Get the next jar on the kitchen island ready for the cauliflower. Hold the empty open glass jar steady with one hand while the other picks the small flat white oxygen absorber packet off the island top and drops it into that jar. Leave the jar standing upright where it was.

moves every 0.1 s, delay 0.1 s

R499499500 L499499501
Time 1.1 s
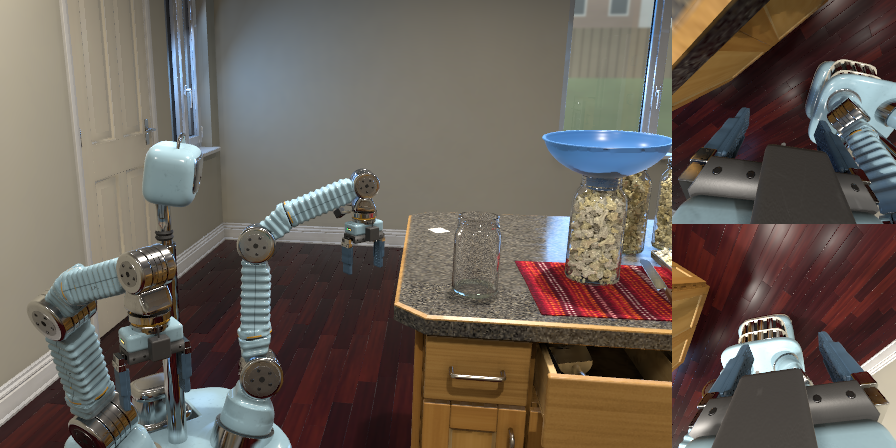C514 R420641489500600500420500441094e363617533 L516634645500600500420500441094e446612635

R499496501 L499496500
R499490501e500491500 L499490500e500491500
R500481501e500482500 L499481500e500482500
R500473500e501476500 L499473501e501476500
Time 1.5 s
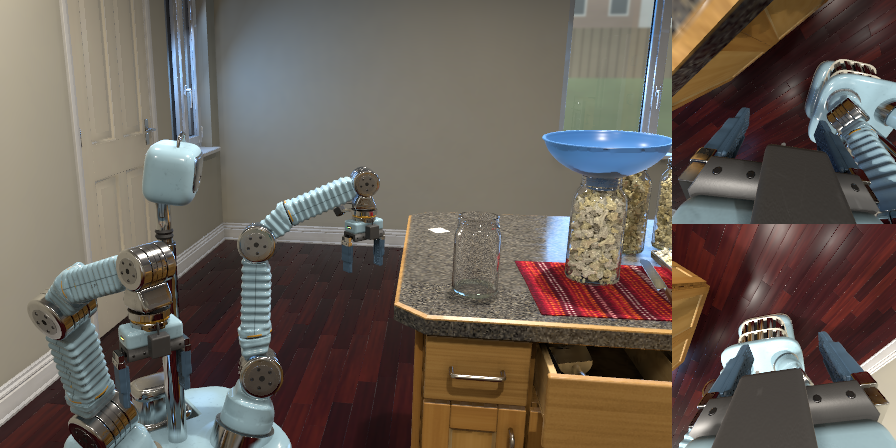C514 R420638489500600500420500441094e364616533 L516631645500600500420500441094e446612635

R499470500e503476499 L499470501e503476500
R499472500e502477499 L500472501e502477500
R499475501e500477500 L500476500e501477500
R499476501e500477500 L499476500e500477500
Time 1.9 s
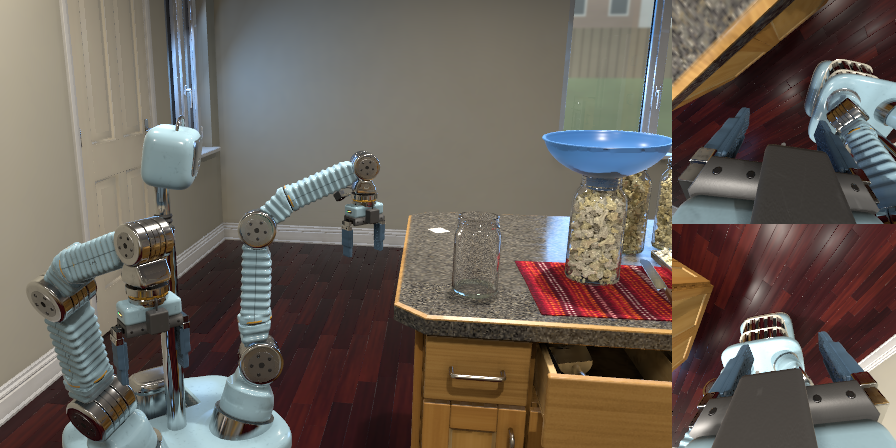C514 R420628489500600500420500441094e364607533 L516621645500600500420500441094e447602635

R499476501e499477500 L499476500e499477500
R499481500e497477501 L499480501e497477500
R499490500e497484501 Le496484500
hold
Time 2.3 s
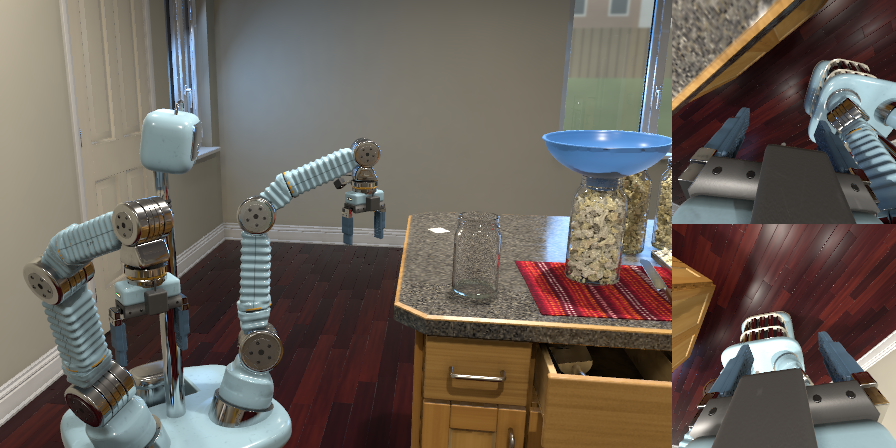C514 R420620489500600500420500441094e363596533 L516613645500600500419500441094e446592635

hold
hold
hold
hold
L503492492496500497500
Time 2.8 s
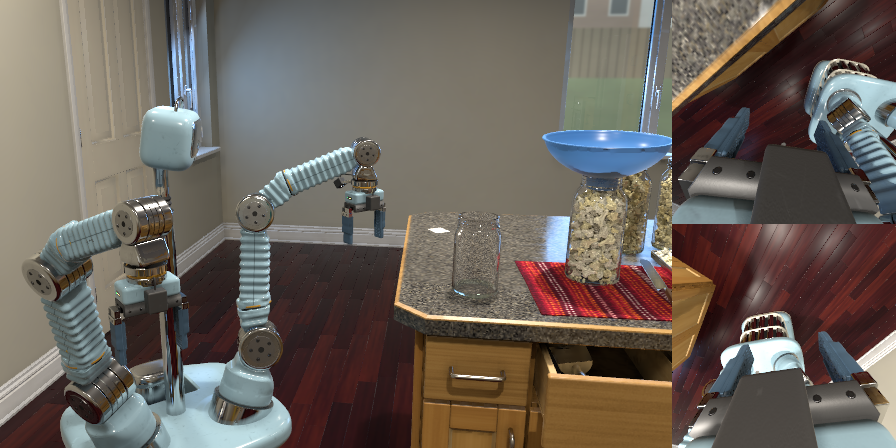C514 R420620489500600500420500441094e363596533 L516613645500600500420500441094e446592635

L507486483491500494500
L513480473487500491500
L517478467485500489500
L521477461483501488500
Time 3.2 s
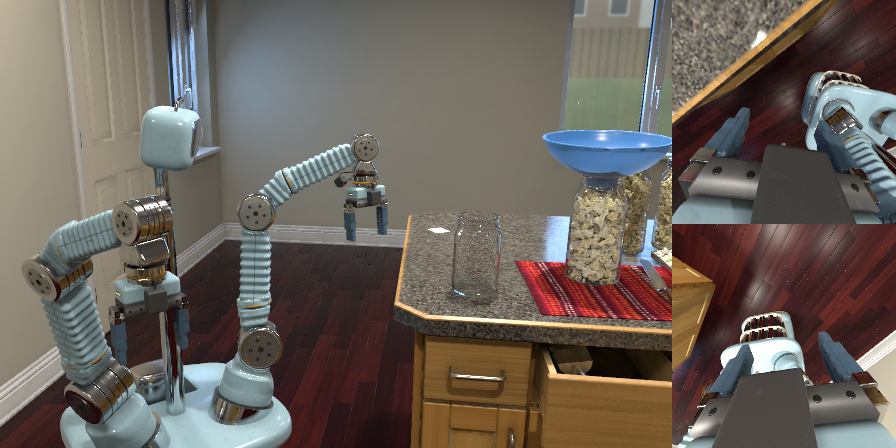C514 R420620489500600500420500441094e363596533 L520608637508599488420500441094e448592636

L523477459483501488500
L526477457482501487500
L527477456483500487500e507500499
L528477456482500488500e507500498
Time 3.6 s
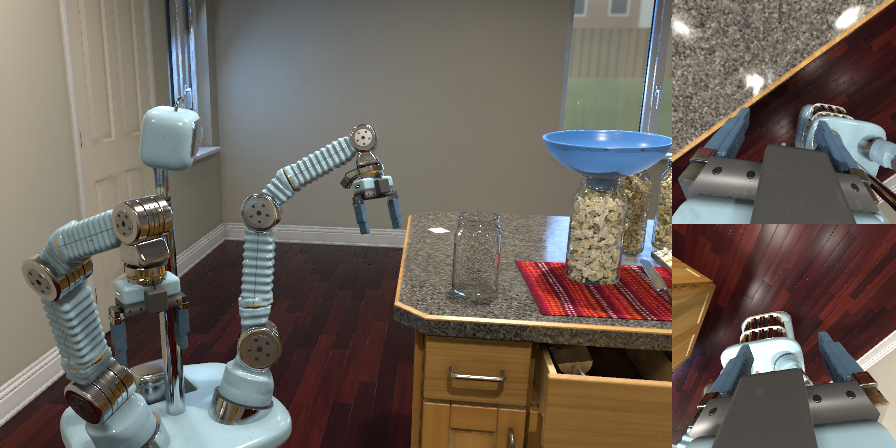C514 R420620489500600500420500441094e363596533 L528601623522593469419500442094e450592637

L529478456483500488500
L529479456482501487500
L529479456482501487500
L529480457482500487500
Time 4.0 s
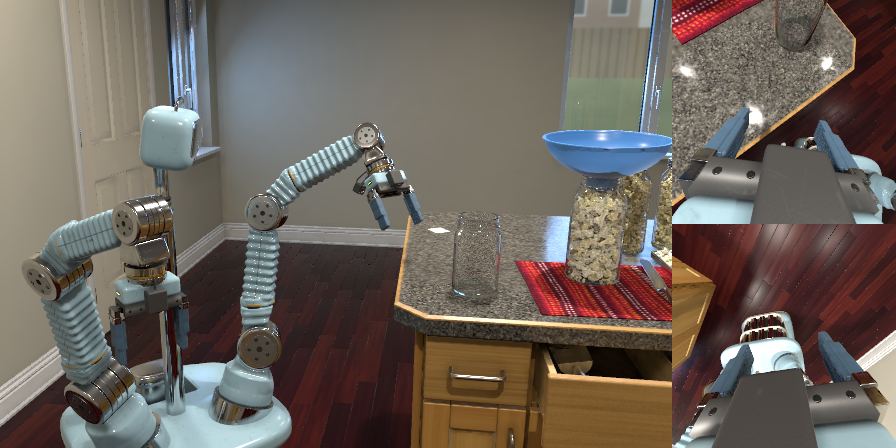C514 R420620489500600500420500441094e363596533 L539593606535579450418499442094e453592637

L528481460483500487500
L526482462483500487500
L525483465482500487500
L522485468482500487500
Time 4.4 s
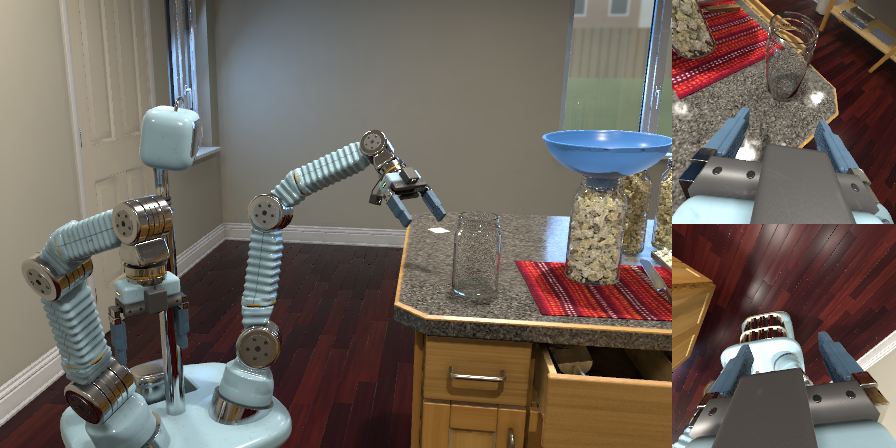C514 R420620489500600500420500441094e363596533 L551585588547556432418500443094e456593638

L519486472483500487500
L516488477483500488500e497501503
L513490482484500489500
L509493489487500490500
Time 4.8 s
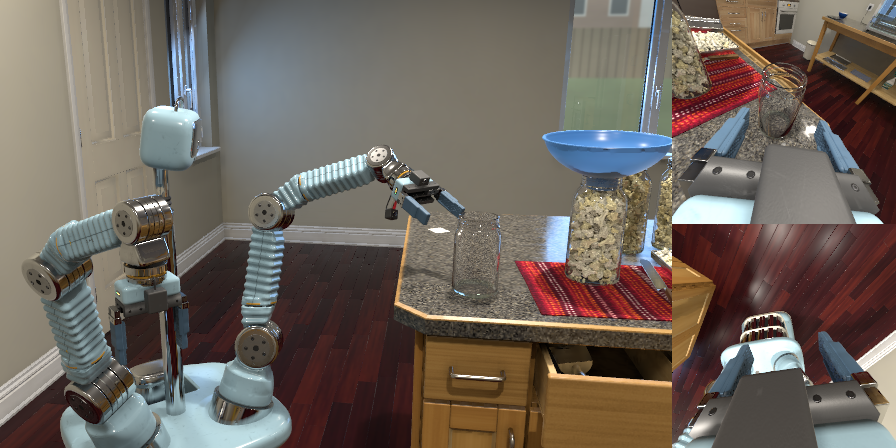C514 R420620489500600500420500441094e363596533 L558581578553535423418500443094e456593639

L505494494490500492500
hold
hold
L499499500499500500500
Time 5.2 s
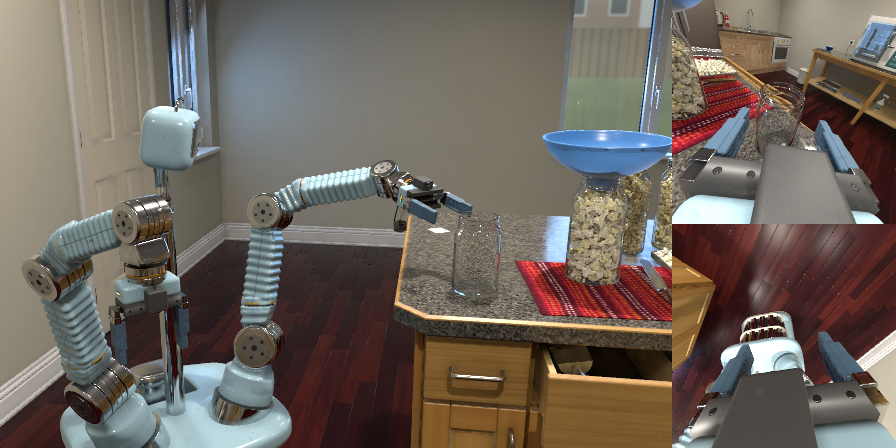C514 R420620489500600500420500441094e363596533 L561579575556518419417500443094e455593641

hold
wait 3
L499498501
L498497501
L497496501
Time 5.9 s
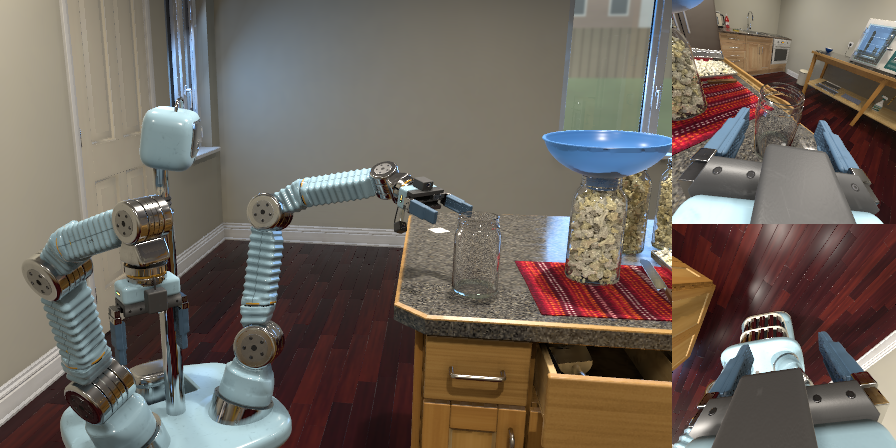C514 R420620489500600500420500441094e363596533 L561579574556517419417500444094e455593642

hold
hold
hold
L506501495498500498500
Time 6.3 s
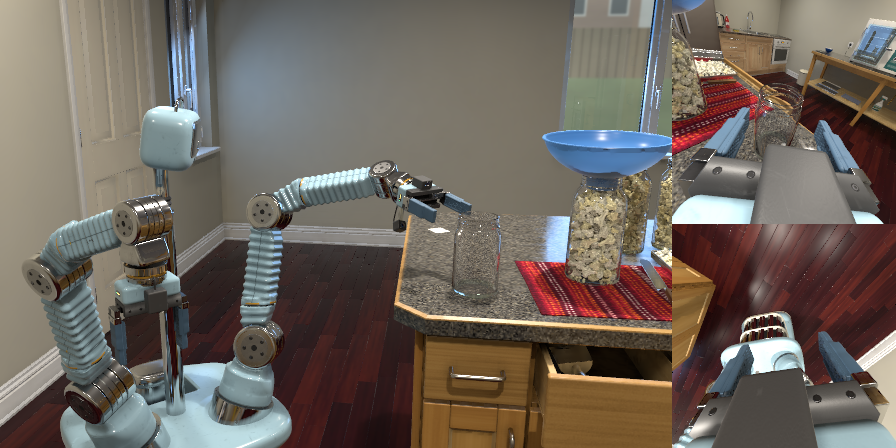C514 R420620489500600500420500441094e363596533 L560578575556517419417500444094e454593642

L513502488495500496500
L520502481492500494500
L521500477491499493500
L521499474492499494500
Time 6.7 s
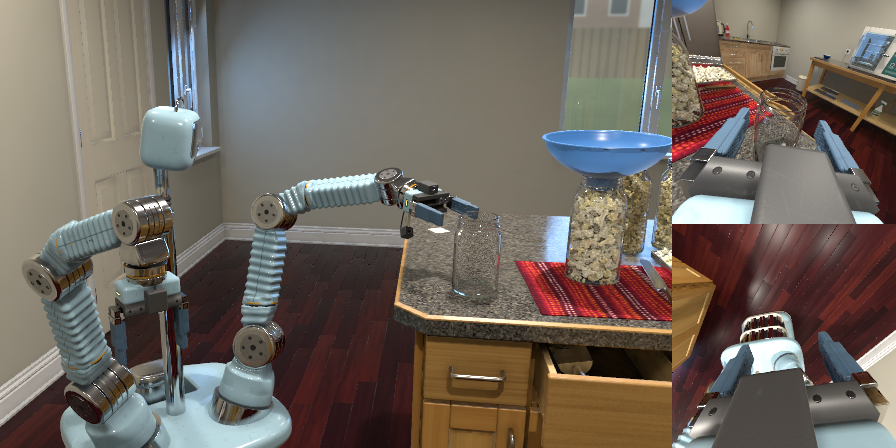C514 R420620489500600500420500441094e363596533 L566579569556508418417500444094e461594642

L519498473494500496500
L516497476
L513498479
L509497485
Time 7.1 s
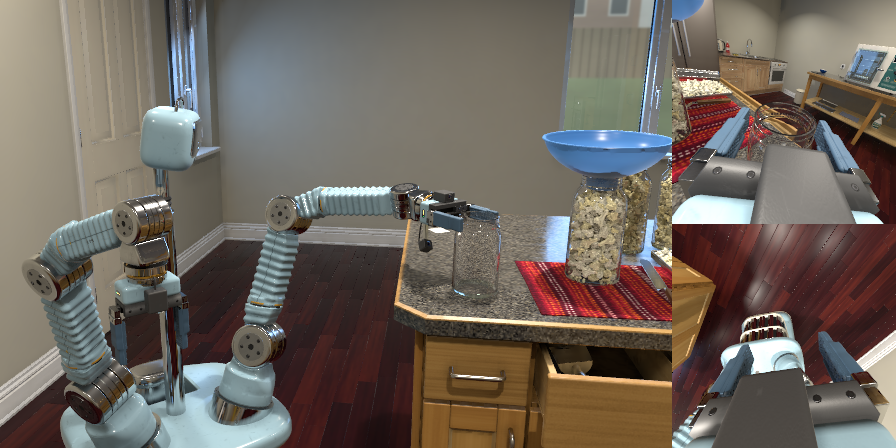C514 R420620489500600500420500441094e363596533 L574580559556500417417500444094e470595639

L506498490
L503498495
hold
hold
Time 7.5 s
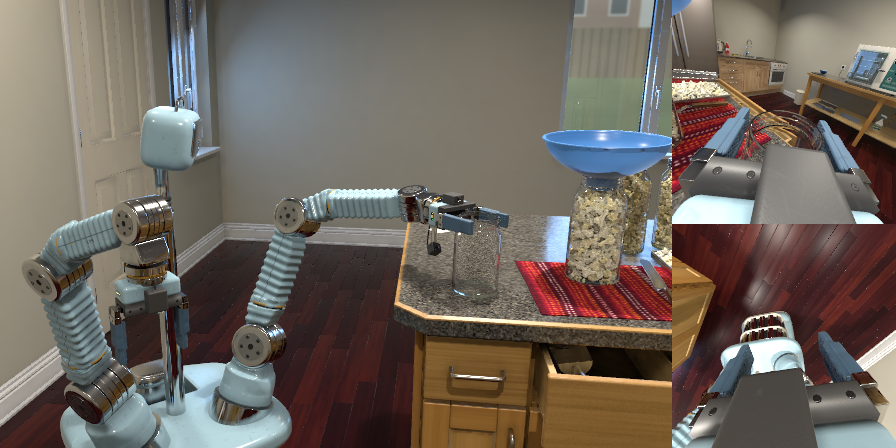C514 R420620489500600500420500441094e363596533 L576579555556500417417500444094e473596638

hold
L499498500500500500480
hold
hold
hold
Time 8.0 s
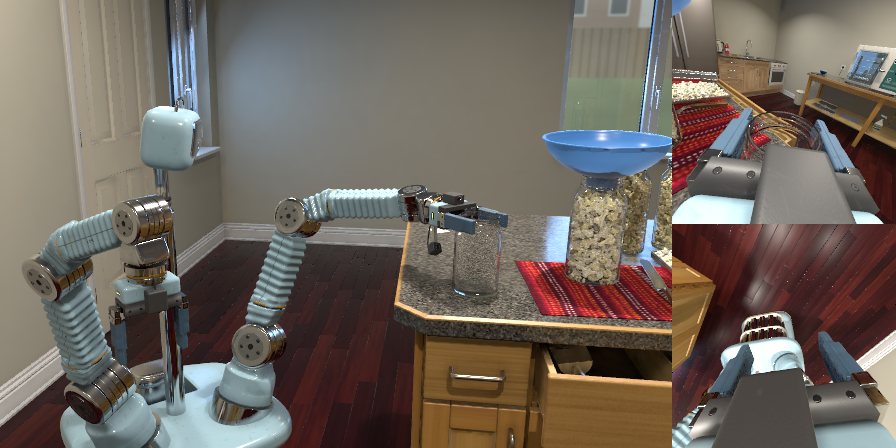C514 R420620489500600500420500441094e363596533 L576579555556500417417500444086e473596638

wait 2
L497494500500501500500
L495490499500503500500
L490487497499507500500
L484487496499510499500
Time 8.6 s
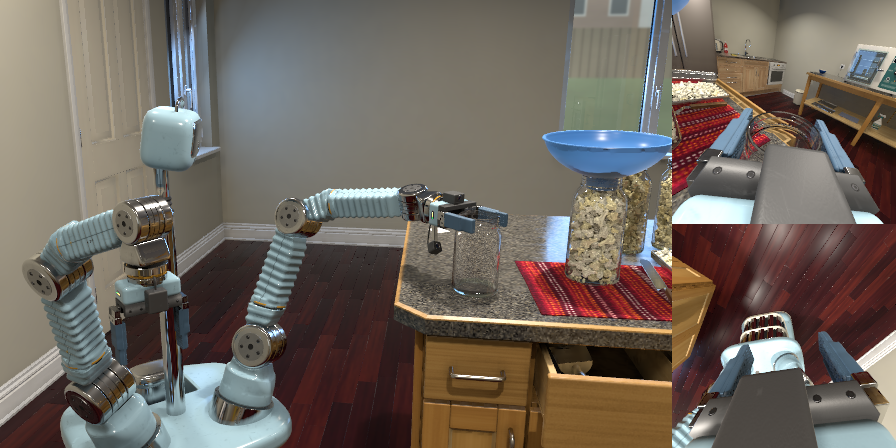C514 R420620489500600500420500441094e363596533 L575578555554501416416500446085e473596638

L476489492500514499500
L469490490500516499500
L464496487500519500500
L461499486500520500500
